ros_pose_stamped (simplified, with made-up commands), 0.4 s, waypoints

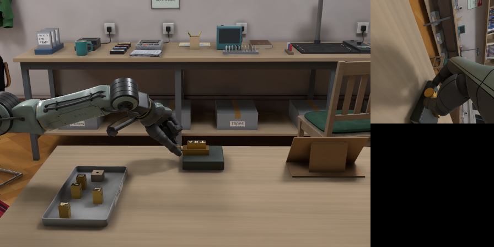R 761 101 46, 62 -3 -79, 0 100 -3, 10, tips 19 35 148, 22 76 150, 8 53 77, -13 50 69. Base. Camera 825 -1101 550, -3 94 -33, 100 3 -1
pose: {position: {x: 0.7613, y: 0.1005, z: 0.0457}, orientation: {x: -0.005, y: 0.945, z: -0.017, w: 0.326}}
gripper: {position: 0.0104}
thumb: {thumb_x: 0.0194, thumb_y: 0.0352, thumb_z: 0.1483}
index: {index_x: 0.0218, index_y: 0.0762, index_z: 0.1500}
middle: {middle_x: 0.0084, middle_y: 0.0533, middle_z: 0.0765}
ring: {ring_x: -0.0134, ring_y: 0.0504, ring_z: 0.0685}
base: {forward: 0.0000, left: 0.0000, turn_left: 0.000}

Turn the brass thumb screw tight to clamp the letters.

pose: {position: {x: 0.7615, y: 0.0988, z: 0.0451}, orientation: {x: 0.047, y: 0.936, z: 0.132, w: 0.322}}
gripper: {position: 0.0000}
thumb: {thumb_x: 0.0213, thumb_y: 0.0521, thumb_z: 0.1435}
index: {index_x: 0.0239, index_y: 0.0598, index_z: 0.1450}
middle: {middle_x: 0.0084, middle_y: 0.0534, middle_z: 0.0764}
ring: {ring_x: -0.0134, ring_y: 0.0523, ring_z: 0.0668}
base: {forward: 0.0002, left: 0.0000, turn_left: 0.000}
